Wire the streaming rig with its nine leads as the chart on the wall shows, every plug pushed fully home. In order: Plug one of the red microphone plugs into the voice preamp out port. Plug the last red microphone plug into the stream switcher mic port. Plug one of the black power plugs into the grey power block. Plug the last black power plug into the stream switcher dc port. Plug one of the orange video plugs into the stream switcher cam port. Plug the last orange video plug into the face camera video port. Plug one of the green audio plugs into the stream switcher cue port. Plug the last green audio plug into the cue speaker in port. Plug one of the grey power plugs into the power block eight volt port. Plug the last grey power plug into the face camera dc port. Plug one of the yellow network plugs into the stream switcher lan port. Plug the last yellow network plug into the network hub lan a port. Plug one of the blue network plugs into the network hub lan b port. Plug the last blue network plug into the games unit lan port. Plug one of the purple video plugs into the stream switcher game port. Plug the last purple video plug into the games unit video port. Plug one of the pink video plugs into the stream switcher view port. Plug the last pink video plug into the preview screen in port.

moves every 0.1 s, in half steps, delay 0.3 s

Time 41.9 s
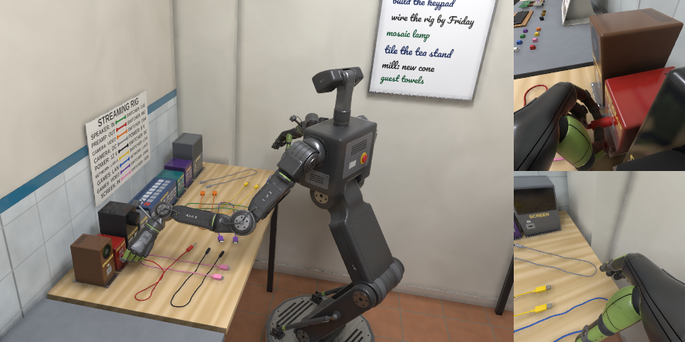C525 R541711775459588475448500586096t515488623i521606624m504606625r487607622l472604602e648691772 L394748585446584508515500599002t516465605i521442609m507454563r490457556l478458551e500712595

Lt501508501i498492499m500501506r500503503l501503503
Lt502503500i499495499r500502506l500502505
Lt501499500m500500506r500501504
L506488499t501498500i500501500m500500505r500500503l500500502
L511470498m500501505r500500503l500499503e504496482
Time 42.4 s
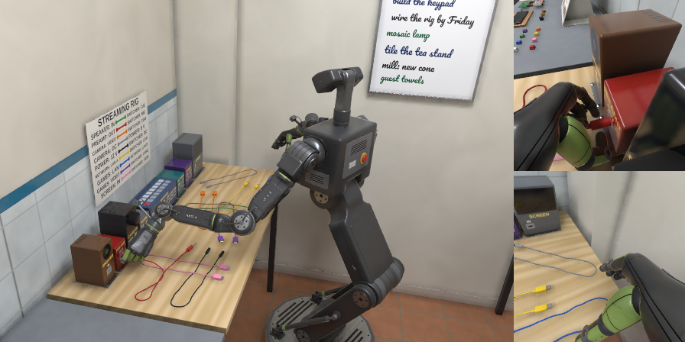C525 R541711775459588475448500586096t515488623i521606624m504606625r487607622l472604602e648691772 L394748585446584508515500599014t516474606i518433608m507456567r490459558l479461553e500712595

L517458498500506500500
L525458498500518500500r500500502l501500502
L533468501500530500500r500500502l501500501
L534480506498536500500r500500502
L532488505499538498500l500500501
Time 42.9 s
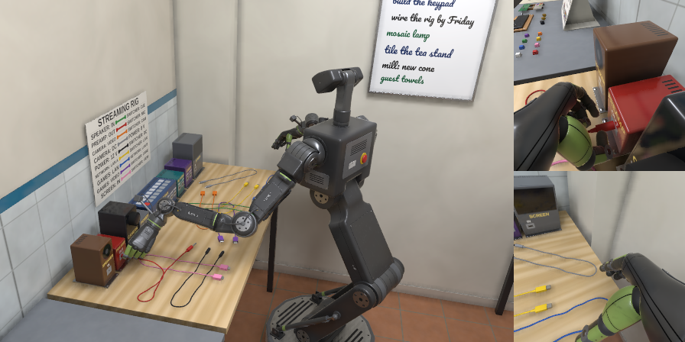C525 R541711775459588475448500586096t515488623i521606624m504606625r487607622l472604602e648691772 L397742585446584510518500598012t517472606i517434608m507457574r490460564l478460558e502711592

L530492505500540498500
L532494505500540500500l500501501e542488450
L534494506498540500500
L532492505498538500500
L531492507500538498500
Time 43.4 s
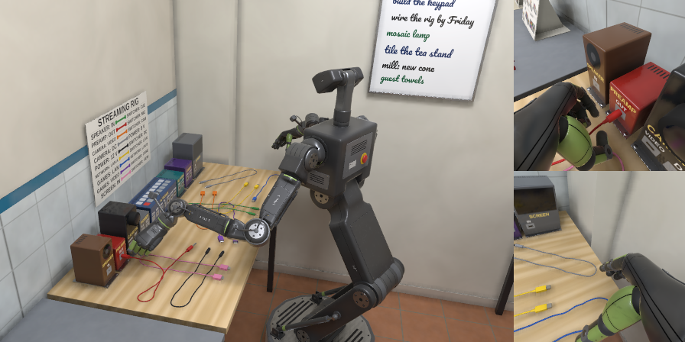C525 R541711775459588475448500586096t515488623i521606624m504606625r487607622l472604602e648691772 L405739587454585526550501586012t517472606i517434608m507457574r490460566l479460559e513711579

L531492507500540498500
L531494507498540500500
L532496505498538500500
L531496507498538500500
L529496507498540500500
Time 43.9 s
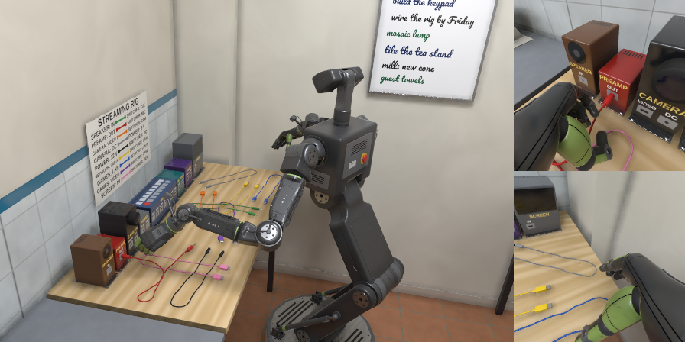C525 R541711775459588475448500586096t515488623i521606624m504606625r487607622l472604602e648691772 L414737590467586540578501563012t517472606i517434608m507457574r490460566l479461560e522707567

L529498507498540500500
L531502507498540500500
L531502507498538500500
L531502507498538500500
L531502509500540500500
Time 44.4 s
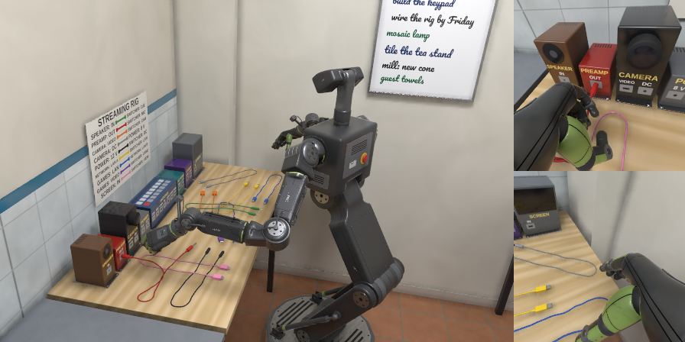C525 R541710775459588475448500586096t515488623i521606624m504606625r487607622l472604602e648691772 L422738592484587547595501531012t517472606i517434608m507457574r490460566l479461560e528700559

L531504509498540500500
L531504509498540500500
L531504507498540500500
L531502509498540500500
L529502509498538500500
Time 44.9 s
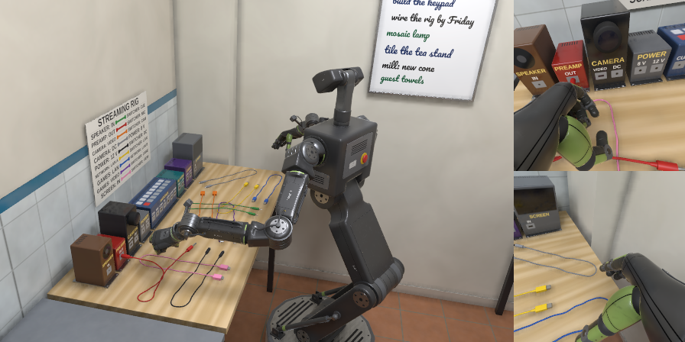C525 R541710775459588475448500586096t515488623i521606624m504606625r487607622l472604602e648691772 L431739594501588548600501495012t517472606i517434608m507457574r490460566l479461560e529696557

L527502508498536501500
L523500507500530502500
L519500505500522500500e492492498
L512500503498514500500
L506500501
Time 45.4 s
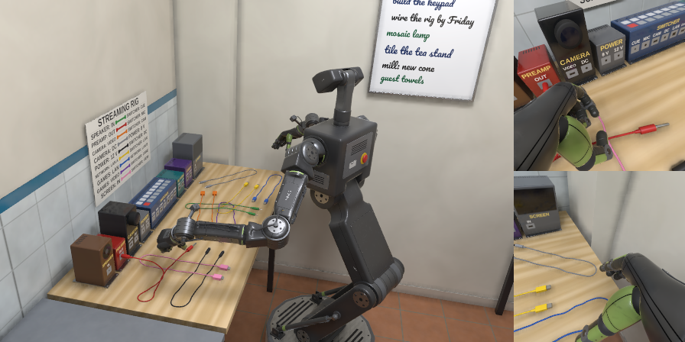C525 R541710775459588475448500586096t515488623i521606624m504606625r487607622l472604602e648691772 L439740596517588544592501462012t517472606i517434608m507457574r490460566l479461560e527697558

hold
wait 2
B500499500
B499490500
B499476500
B498463501
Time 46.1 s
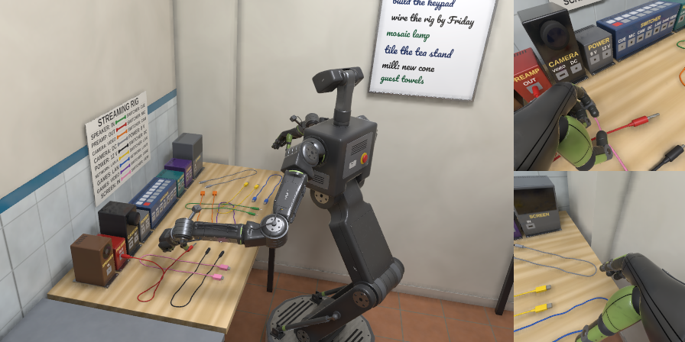C525 R541710775459588475448500586096t515488623i521606624m504606625r487607622l472604602e648691772 L441741596521589541589500454012t517472606i517434608m507457574r490460566l479461560e526695557

B498458501
B498464500
B499479500
L490506491502500499500
L487512487
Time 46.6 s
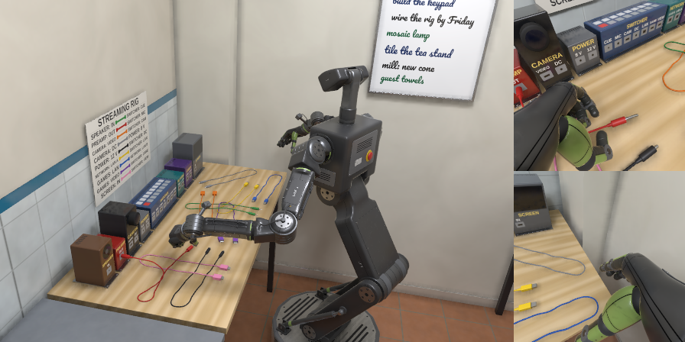C525 R551711785459588475448500586096t515488623i521606624m504606625r487607622l472604602e658691782 L451740606521589541589500454012t517472606i517434608m507457574r490460566l479461560e536695567

hold
hold
hold
hold
hold
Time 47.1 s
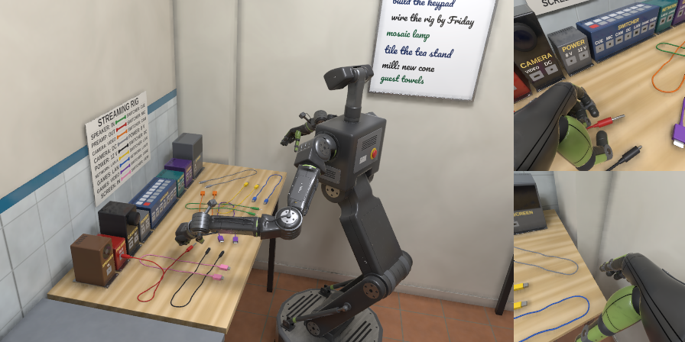C525 R553710787459588476448500585096t515488623i521606624m504606625r487607622l472604602e660692786 L453742608521588542589500454012t517472606i517434608m507457574r490460566l479461560e539696571

hold
hold
L500500500t500501500i500499500
L495510505
L488522507
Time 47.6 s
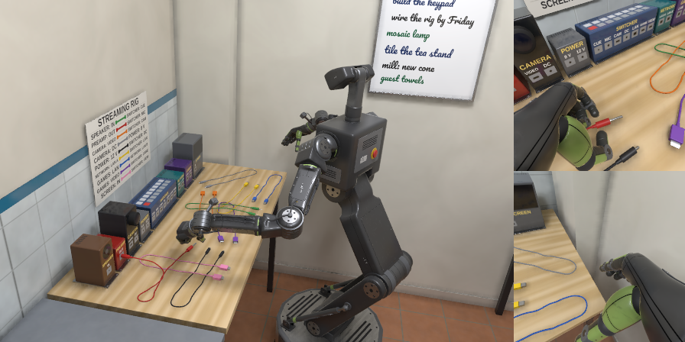C525 R554711789459588475448500586096t515488623i521606624m504606625r487607622l472604602e660691786 L454741609521588542589500454012t517472606i517434608m507457574r490460566l479461560e539695571

L481530510
L479536510
L481538510
L483538510
L488534507
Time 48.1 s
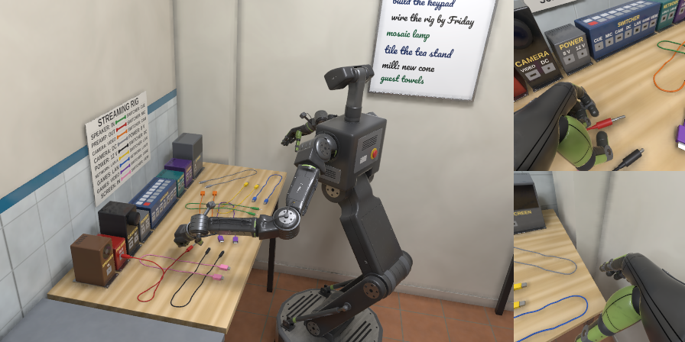C525 R554710789459588475448500586096t515488623i521606624m504606625r487607622l472604602e660691786 L452745610521588542589500454013t517473606i517433608m507457574r490460566l479461560e536697573

L493530504
L498526501
L500520502500500500500
L502510500
hold
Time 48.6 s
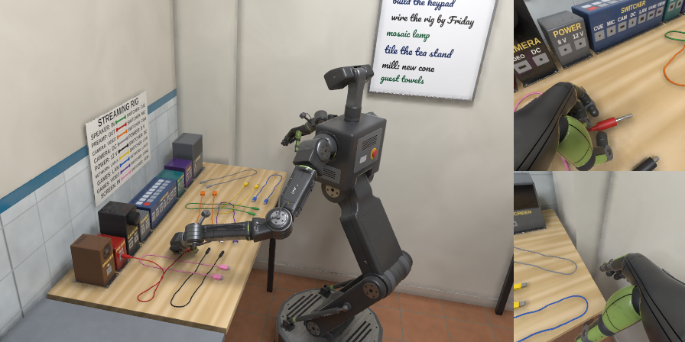C525 R554710789459588475448500586096t515488623i521606624m504606625r487607622l472604602e660691786 L447755612521588542589500454013t517473606i517433608m507457574r490460566l479461560e531701578

hold
Lt499501501
hold
hold
L504504501
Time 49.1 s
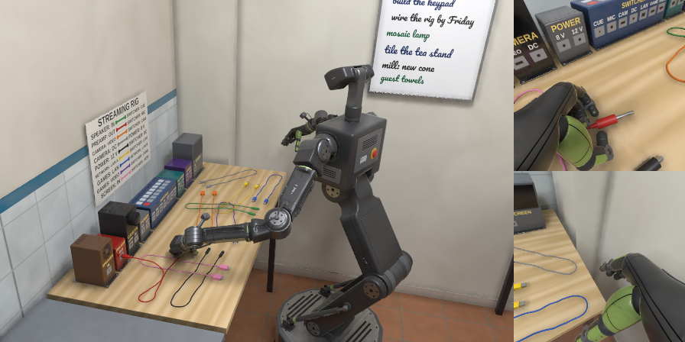C525 R554710789459588475448500586096t515488623i521606624m504606625r487607622l472604602e660691786 L447758612521588542589501454013t518473606i517433607m507457574r490460566l479461560e530702579

hold
hold
hold
Lt499496501i500505501
L505504503500502500500
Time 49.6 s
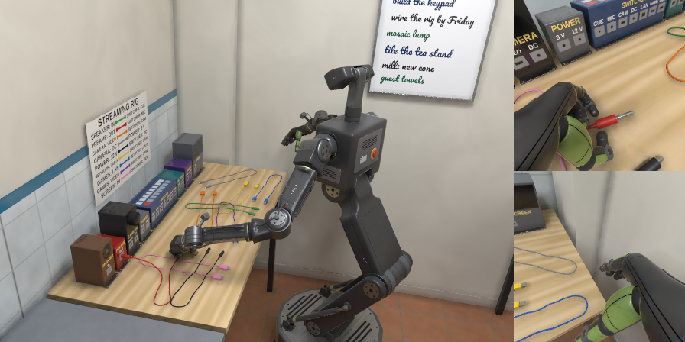C525 R554710789459588475448500586096t515488623i521606624m504606625r487607622l472604602e660691786 L447758612521588542589500454013t518473606i517433607m507457574r490460566l479461560e530702579

Lt500496500i501505500
Lt500497500i501505500
Li501505500
Lt499501501i500505500
Lt499504500i500505500
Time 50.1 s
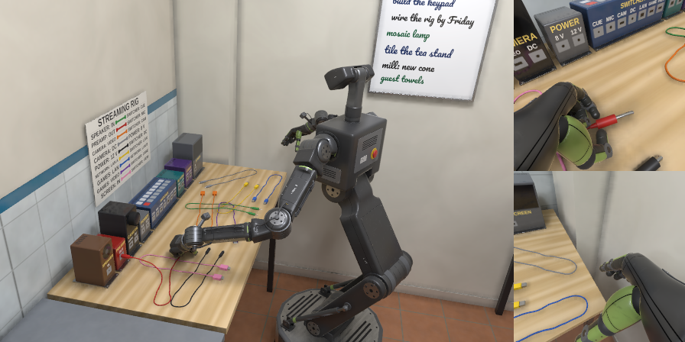C525 R554710789459588475448500586096t515488623i521606624m504606625r487607622l472604602e660691786 L447758612521588542589501454008t518470606i518437608m507457574r490460566l479461560e530702579

Lt500497499i501504498
L506502501t501489496i502509495m500500497r500500497l501499498
L506486501t502482492i503514490
L504468501t502482491i503516490m500500497r500500497l501500497
L500454500t501486493i502513492m500500497r500500497l500500497
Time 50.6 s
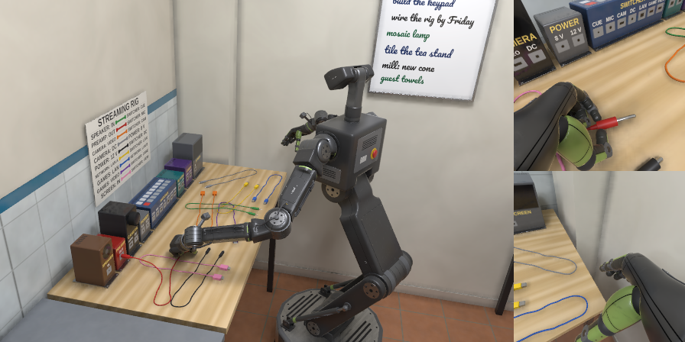C525 R554711789459588475448500586096t515488623i521606624m504606625r487607622l472604602e660691786 L447758613521588542589501454005t518470606i519443608m507457574r490460566l479461560e530702580

L500448502500498500500t500491496i501509495m500500497r500500497
L500444508500490500500t500493497i501508496m500500497r500500497l500500498e510474476
L498448516498482500500m500500497r500500497l500499498
L496462526498474500500m500500497l501499498
L495478530498466500500t501491495i502510494m500500497r500499497l500499498
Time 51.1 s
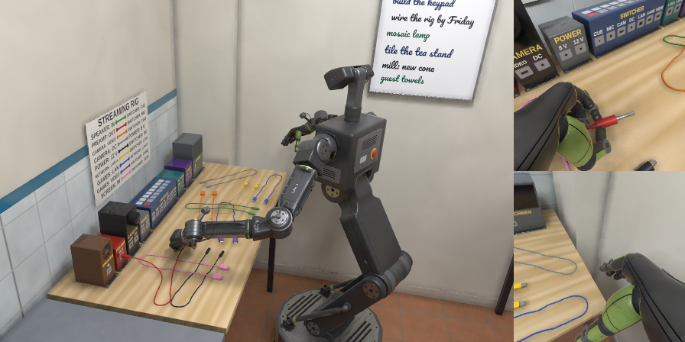C525 R554710788459588475448500586096t515488623i521606624m504606625r487607622l472604602e660691786 L447750613521588542589500454001t518466606i519443607m507456569r490460561l479460556e531699577

L495488532500462500500t501492496i502508495m500500497l500499498
L494490534500462500500i502509495m500499498
L494492534498462500500t501490495i502511494r499499499l500499499
L494492534498464500500t500492496i501509495m500499499l500499499
L494494534500464500500t501490495i502511494r499498499
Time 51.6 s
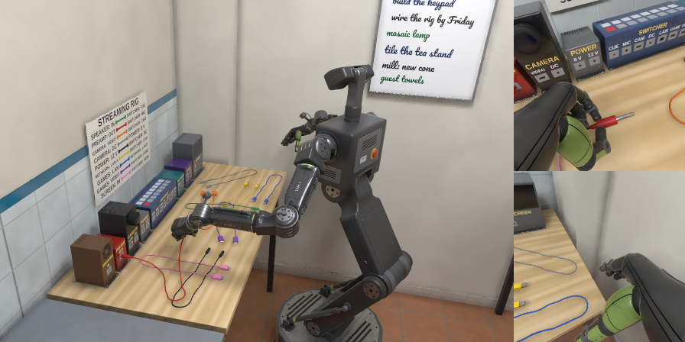C525 R554710789459588475448500586096t515488623i521606624m504606625r487607622l472604602e660691786 L445742619510589544598500478001t518466606i518443608m507456564r491459557l479459552e536694571

L494492534500462500500t501488494i503512493
L494492534498460500500t501492496i502509495
L494492534498462500500
L492494533498462500500t501490495i502511494
L492494533498462500500i502510494
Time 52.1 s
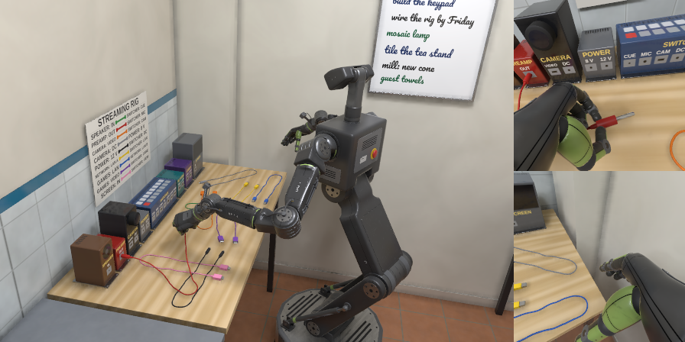C525 R554710789459588475448500586096t515488623i521606624m504606625r487607622l472604602e660691786 L443741628495589544599499512002t518466606i518443608m507455563r490457556l478458551e537696572

L492496533498462500500t500493496i502508495
L494498534498462500500t500491495i502510494e471530547
L494500534498462500500t500492496i501509495e470528550
L494502534498462500500
L494502534498464500500t501493496i502508495
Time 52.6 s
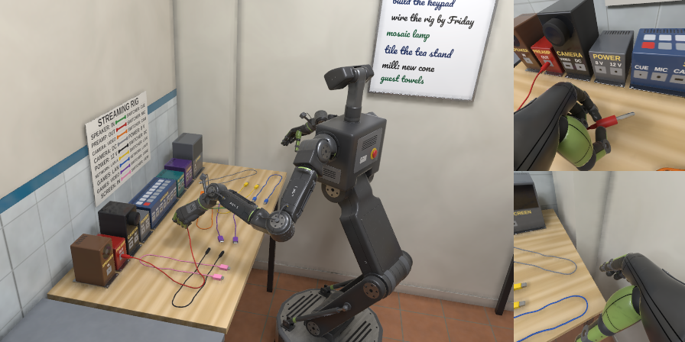C525 R554711789459588475448500586096t515488623i521606624m504606625r487607622l472604602e660691786 L440740637481590539589499546002t518466606i519443608m507455563r490457556l478458551e532706582

L494502534500464498500
L492502533500462498500
L492502533498462500500
L494502534498464500500
L494502534499464498500
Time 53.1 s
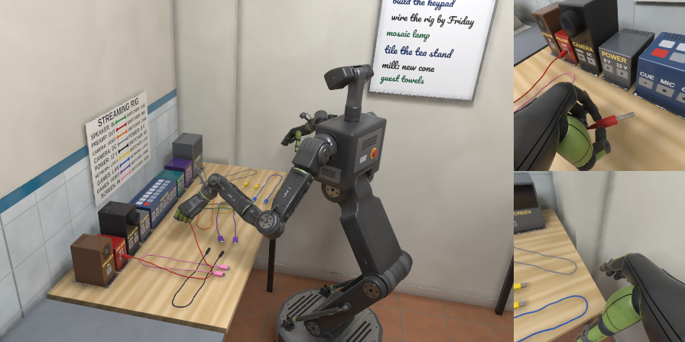C525 R554711789459588475448500586096t515488623i521606624m504606625r487607622l472604602e660691786 L437740645469591529568500573002t518466606i519443608m507455563r490457556l478458551e524714598

L494504534499462498500
L490506535500464498500
L481514530500470500500e474492570
L473522527500476500500e474488560
L471526518500486500500
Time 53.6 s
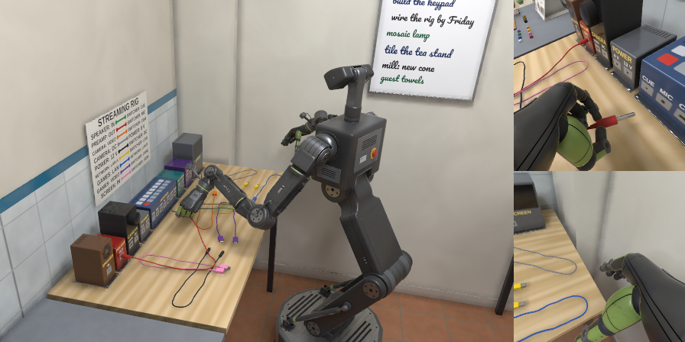C525 R554711789459588475448500586096t515488623i521606624m504606625r487607622l472604602e660691786 L435741654463591516539500592002t518466606i519443608m507455563r490457556l478458551e517718619

L475522509t500491495i501510494
L485512501t501489494i502512493
Lt501490495i502511494
Lt501493497i502508496
Lt500493497
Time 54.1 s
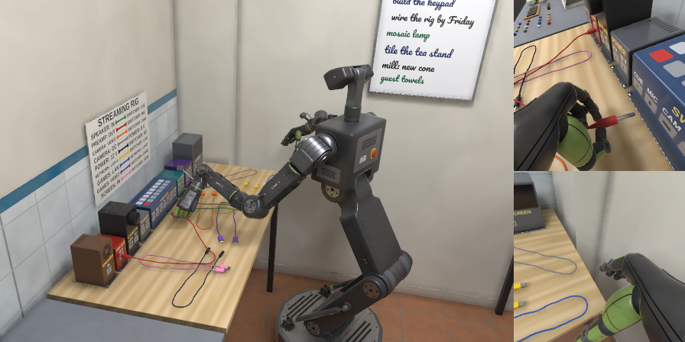C525 R554711789459588475448500586096t515488623i521606624m504606625r487607622l472604602e661691786 L428747660461592508521500598002t518466606i519443608m507455563r490457556l478458551e511716633

hold
hold
hold
L501500496
hold
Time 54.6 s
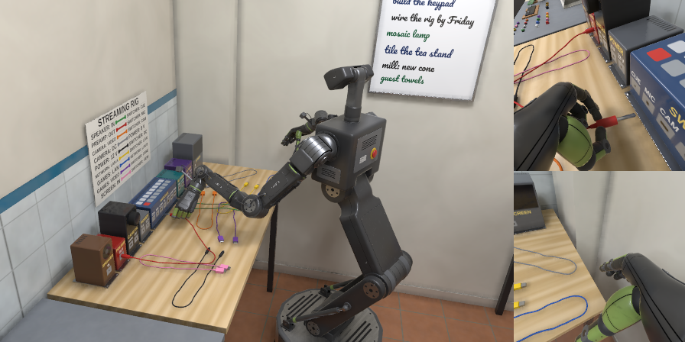C525 R554711789459588475448500586096t515488623i521606624m504606625r487607622l472604602e661691786 L427748660461591509522500598002t518466606i520443608m507455563r490457556l478458551e511716633

L500498498
hold
hold
hold
L498498500500496502500
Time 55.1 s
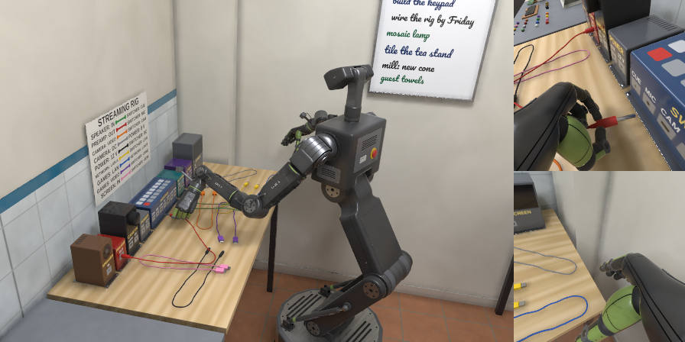C525 R554711789459588475448500586096t515488623i521606624m504606625r487607622l472604602e661691786 L427748660461591509522500598002t517466606i520443608m507455563r490457556l478458551e511716633

L494498499501494504500
L490500500501490506500
L487500501502488509500
L489498502503490507500
L492498498501492506500
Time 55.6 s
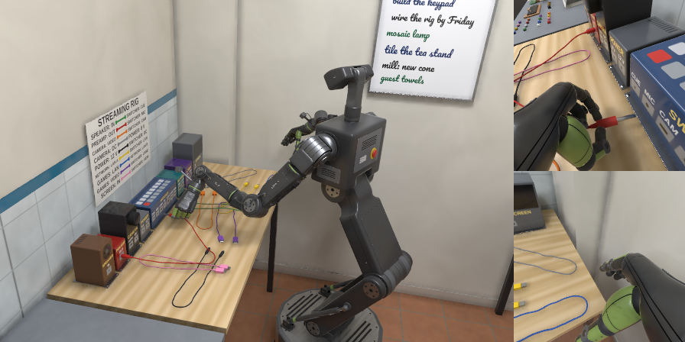C525 R554711789459588475448500586096t515488623i521606624m504606625r487607622l472604602e661691786 L426748660459591508519500598002t517466606i520443608m507455563r490457556l478458551e511716634

L490498500
L487498501
L487498501t502493496
L489498502
L489496502
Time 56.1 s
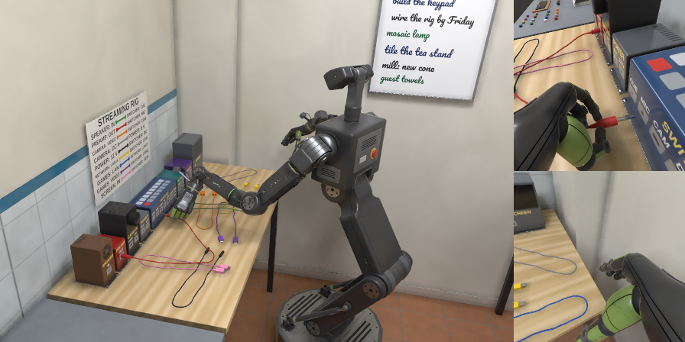C525 R554711789459588475448500586096t515488623i521606624m504606625r487607622l472604602e661691786 L423748660454588505512500599002t517466606i520443608m507455563r490457556l478458551e510715638

L491498502
hold
hold
hold
hold
